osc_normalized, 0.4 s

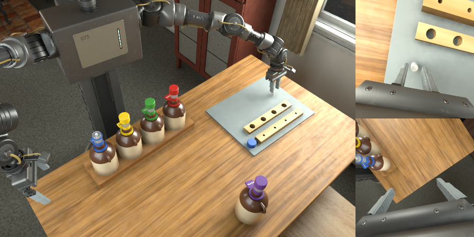R 601 -394 389, 6 25 -97, 97 -26 0, 110. L 442 797 63, 20 2 -98, 10 -100 0, 34. Base. Camera 1208 -290 1234, -55 34 -76, 52 85 0

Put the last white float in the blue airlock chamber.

[0.000, 0.000, 0.000, 0.000, 0.000, 0.000, -1.00, 0.002, 0.001, -0.058, 0.000, 0.000, 0.000, 0.39, 0.000, 0.000, 0.000]
